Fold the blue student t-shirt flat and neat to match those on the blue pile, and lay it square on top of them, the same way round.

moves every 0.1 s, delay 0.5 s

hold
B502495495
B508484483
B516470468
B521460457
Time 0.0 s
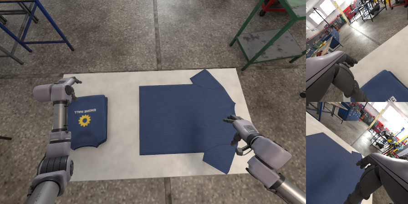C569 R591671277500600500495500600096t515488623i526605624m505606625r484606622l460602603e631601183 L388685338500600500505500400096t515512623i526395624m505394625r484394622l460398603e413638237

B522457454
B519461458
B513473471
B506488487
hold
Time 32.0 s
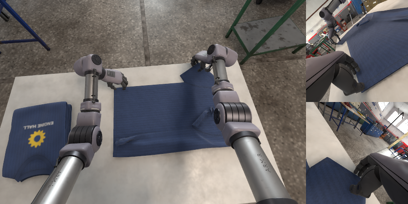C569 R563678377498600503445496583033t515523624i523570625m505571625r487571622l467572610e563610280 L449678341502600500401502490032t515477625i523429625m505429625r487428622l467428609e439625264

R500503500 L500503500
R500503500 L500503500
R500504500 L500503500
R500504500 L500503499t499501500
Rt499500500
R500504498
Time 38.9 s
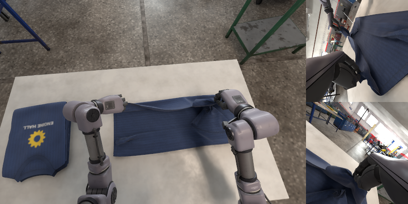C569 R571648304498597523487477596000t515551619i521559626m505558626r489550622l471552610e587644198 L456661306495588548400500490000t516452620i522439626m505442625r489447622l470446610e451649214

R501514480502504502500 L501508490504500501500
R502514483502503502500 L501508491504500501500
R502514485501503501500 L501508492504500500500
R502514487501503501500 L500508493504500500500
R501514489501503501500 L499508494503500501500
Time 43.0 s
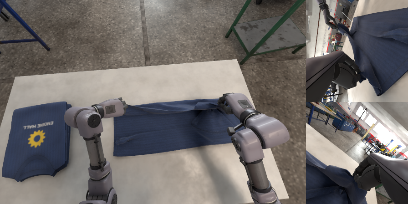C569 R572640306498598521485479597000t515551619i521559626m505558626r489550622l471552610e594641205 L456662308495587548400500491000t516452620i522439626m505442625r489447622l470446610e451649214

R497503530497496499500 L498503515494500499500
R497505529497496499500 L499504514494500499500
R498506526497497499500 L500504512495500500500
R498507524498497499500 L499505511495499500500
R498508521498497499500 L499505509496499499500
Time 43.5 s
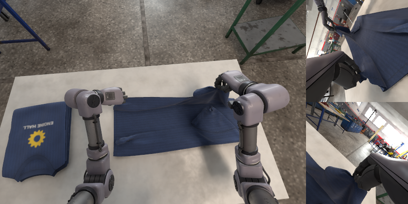C569 R570637325498599515473485595000t515551619i521559626m505558626r489550622l471552610e583642231 L455662317496593537400500491000t516452620i522439626m505442625r489447622l470446610e447646229

R499507518499497499500 L499504508497500499500
R499504510500499500500 L499502505
hold
hold
hold
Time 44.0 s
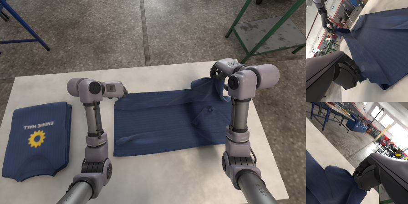C569 R568641340499600509466492593000t515551619i521559626m505558626r489550622l471552610e575639246 L454665324497596526401500490000t515452620i522439626m505442625r489447622l470446610e446643238

hold
hold
hold
hold
hold
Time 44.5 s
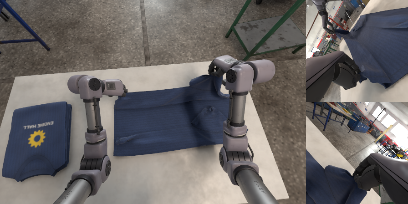C569 R568642341499600509465491593000t515551619i521559626m505558626r489550622l471552610e574639247 L454665325498597526400500490000t515452620i522439626m505442625r489447622l470446610e445642239

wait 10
R500501506499499500500 L500501502499500500500
R499503512499498500500 L500503505498500500500
R498504516500498499500 L500503507497500500500
R498506518499498499500 L499503507497500500500
R497508519499497500500 L499504507497500500500
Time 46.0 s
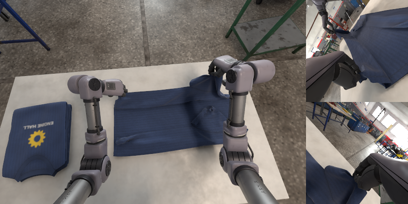C569 R568642341499600509465491593000t515551619i521559626m505558626r489550622l471552610e574639247 L454665325498597526400500490000t515452620i522439626m505442625r489447622l470446610e445642239

R498509520499497500500 L499504508497500500500
R498511521499497499500 L499504509497500500500
R498511521499496499500 L499505510497500500500
R498513520499496500500 L499505510497500500500
R498514519499496500500 L500505509497500499500
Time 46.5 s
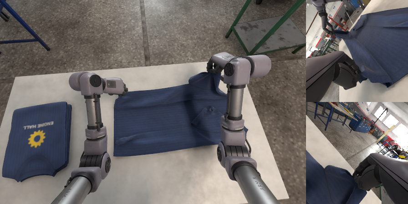C569 R568644349499600507462493592000t515551619i521559626m505558626r489550622l471552610e570635254 L454667328498598522400500490000t515452620i522439626m505442625r489447622l470446610e444640243

R498515518498497499500 L500504509497500499500
R498515516498497499500 L499504508497500500500
R499514514499497500500 L499504508497500500500
R499514513499497500500 L499504507497500500500
R499513511499497499500 L499503506498500500500
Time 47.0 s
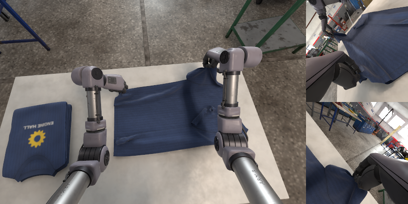C569 R566651360499600504455496589000t515551619i521559626m505558626r489550622l471552610e567629263 L453670332498599515400500490000t515452620i522439626m505442625r489447622l470446610e444636250

R499510509499498499500 L499502505499500500500
R500506504 L500501503499500500500
hold
R500500500
hold
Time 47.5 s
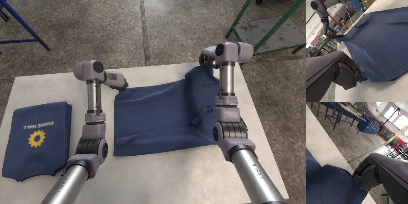C569 R565660368500600500450500586000t515551619i521559626m505558626r489550622l471552610e565623270 L453672337499600509400499490000t515452620i522439626m505442625r489447622l470446610e443632256

hold
hold
hold
hold
R501496495500501501500 L500499498501500500500
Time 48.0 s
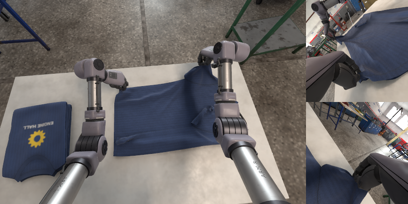C569 R565661369501600500449500586000t515551619i521559626m505558626r489550622l471552610e564622272 L453672337499600508400499490000t515452620i522439626m505442625r489447622l470446610e443632257

R501492490501502501500 L500497495503500500500
R502492486502503500500 L500496493503500500500
R501491485502504500500 L500495493503500500500
R501489484502504501500 L500494493504500500500
R502489484502504501500 L501495492504500501500
R502490481502505501500 L501495491505500501500
R502490479502505501500 L501495491505500500500
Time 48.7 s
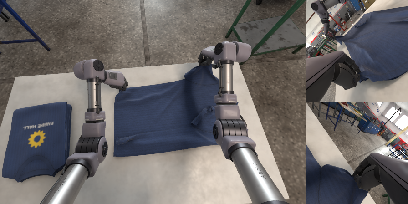C569 R566658366500600502452498588000t515551619i521559626m505558626r489550622l471552610e566626267 L453671336499599512400500490000t515452620i522439626m505442625r489447622l470446610e443634254

R502491478502505501500 L500496490505500500500
R502492478502505500500 L500497490505500501500
R503494475502505500500 L501497490506500501500
R503495473502505501500 L501498489506500500500
R503496472503506502500 L502500487506500500500
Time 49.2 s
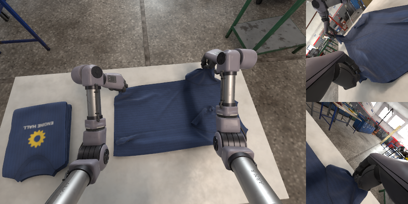C569 R567653357499600506459494591000t515551619i521559626m505558626r489550622l471552610e568634257 L453668332498598520400500490000t515452620i522439626m505442625r489447622l470446610e444638247

R503496471503506501500 L501501487506500501500
R503496469502506501500 L501501487506500501500
R503497470502506501500 L501500488506500500500
R503498470502506501500 L501500488507500500500
R503500470503506501500 L501501487507500501500
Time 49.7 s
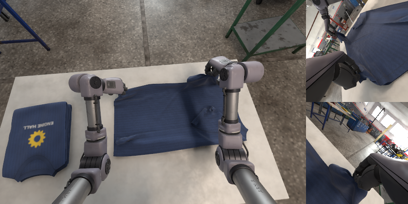C569 R568649343498599512470488595000t515551619i521559626m505558626r489550622l471552610e572641243 L453667326497595531400500490000t515452620i522439626m505442625r489447622l470446610e445643237

R503502470503506502500 L501501487506500501500
R503505471503507502500 L501501487506500501500
R503509471504508502500 L501501488507500501500
R502513472504508503500 L501501488507500500500
R502514474503507503500 L501502488506500500500
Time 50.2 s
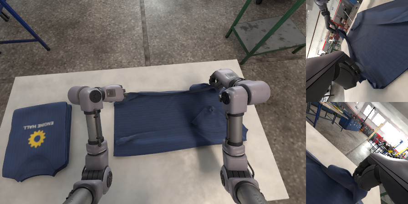C569 R570647327498599517480483597000t515551619i521559626m505558626r489550622l471552610e576646225 L454667320496591542401500490000t515452620i522439626m505442625r489447622l470446610e447647226

R502515476503507502500 L501503489506500501500
R502515479504507501500 L501505490506500501500
R502515480503506502500 L500506490506500501500
R502516482503505502500 L500508490505500501500
R502516484503505502500 L501508491505500500500
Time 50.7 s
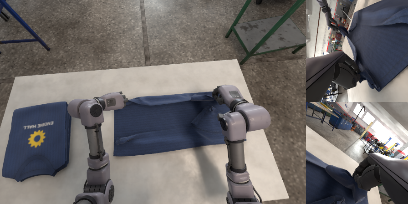C569 R571652312497597524495476597000t515551619i521559626m505558626r489550622l471552610e578647202 L455667314495585553401500490000t515452620i522439626m505442625r489447622l470446610e449649214

R501517486503504502500 L501508492505500500500
R501517487503504501500 L500508492504500501500
R501517489503504501500 L501507493504500501500
R501516491503503502500 L500507494504500500500
R501515492502503502500 L500507494504500500500
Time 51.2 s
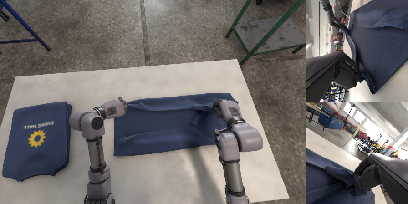C569 R573661300496595531508469595000t515551619i521559626m505558626r489550622l471552610e574645184 L455670308494578562400500490000t515452620i522439626m505442625r489447622l470446610e451650203

R501512493502503501500 L501506494503500500500
R500508496
hold
hold
hold
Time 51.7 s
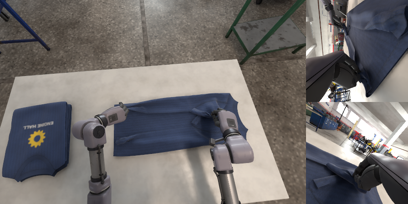C569 R573669295496593536515465593000t515551619i521559626m505558626r489550622l471552610e570642174 L455674305493573567400500490000t515452620i522439626m505442625r489447622l470446610e451650195

hold
hold
hold
hold
hold
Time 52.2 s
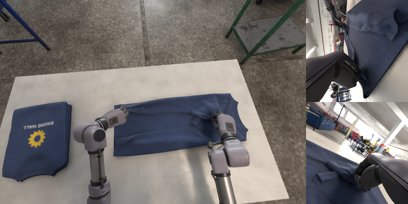C569 R573672293496593537517464592000t515551619i521559626m505558626r489550622l471552610e569641172 L455675304493572569400500490000t515452620i522439626m505442625r489447622l470446610e451649194

R500500498 L500501498501500500500
R500501496501500500500 L500502497
R500501495 L499502496502500500500
R500501495502500500500t505524485 L499501496t505473484
R500501496t504516491i498480491m500489495r500502500l500502500 L499501497501500501500t503482491i498520492m500509496r500499500l500499500
R500501496501500500500t501499501i499490497m500495498r500505500l499505500 L499501497502500501500t501499500i499510497m500504498r500496500l499496500
R500500497500500500500t500483505i500501499m500502499r499511500l498508500 Lt500515504i500501499m500497500r499491500l499495500
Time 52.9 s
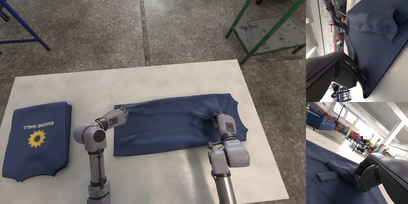C569 R573672293496592538517463592000t515551619i521559626m505558626r489550622l471552610e569641171 L455675303493571570400500490000t515452620i522439626m505442625r489447622l470446610e451649192

R500500497499500500500t500484505i500499499m500499499r499506500l499505500 L499500497t500515505i500502499m500499500r500495500l499495500
R500500497498500500500t500482504i501506500m500504500r499506500l499506500 L498500498t500518504i500498499m500496500r499494500l499494500
R500500497497500500500t500494502i500503501m500502501r500501500l499503500 L498500498t500508501i500498500m500499500r500498500l499496500
R500501498497500500500t500495500i500505500m500505500r500504500l499505500 L498500498t500505500i500495500m500496500r500495500l499495500
R500500498498500499500t499500500i500502500m500502500r500502500l500502500 L498500499t500499500i500498501m500499500r500498500l500498500
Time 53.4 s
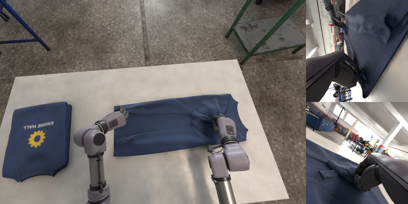C569 R573672290496592540517462591000t515547621i521556625m505557625r488555622l470556610e569639168 L455676302493569572400500490000t515455621i522440626m505442625r488443622l470443610e451649190

R500499498498500499500t500496500i500504500m500505500r500505500l499505500 L498500499t500503500i500496500m500495500r500496500l499496500
R499500497498500500500t500499500i500501500m500501500r500502500l500501500 L497499498t500501500i500498500m500498500r500498500l500498500
R499500497498500500500t500496500i500504500m500504500r500504500l499504500 L497499498t500505500i500495500m500495500r500495500l499495500
R500500497497500500500t500499500i500501500m500501500r500501500l500501500 L497500498t500501500i500499500m500499500r500499500l500499500
R500500497497500500500t500496500i500504500m500504500r500504500l499504500 L497501497t500504500i500496500m500496500r500496500l499496500
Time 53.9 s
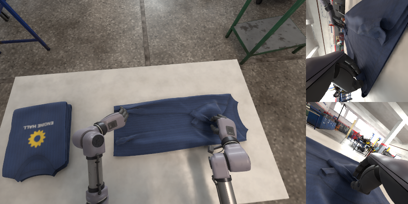C569 R573672289497593535516466592016t515531624i522562625m505562625r488562622l469563610e569639168 L454676301493569572400500490018t515470625i522437625m505437625r488436622l468436610e449649188

R500500496498500500500t500494500i501506500m500506500r499506500l499506500 L498500497499500500500t500506500i501494500m500494500r499494500l499494500
R499500494497500500500t500490500i501510500m500509500r499509500l498509500 L498499495498500500500t500508500i501492500m500492500r499492500l498492500
R499499493496500499500 L498498494496500499500m500494500
R500498491495500499500 L497496492495500499500
R500498491495500500500i500501500m500502500 L497495491496500500500
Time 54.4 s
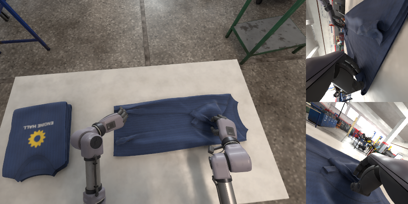C569 R573672287497595531516470594025t515527624i522566625m505567625r487567622l468568610e569639168 L452676299493569572400500490027t515474624i522432625m505432625r487432622l467431610e446649187

R500497491495500500500 L498495490496500500500
R500496493496500499500 L498493490495500500500
R499495496 L497491493493500499500
R499494497499499500500 L497489495492500499500
R499491497499498500500 L496486495491500499500
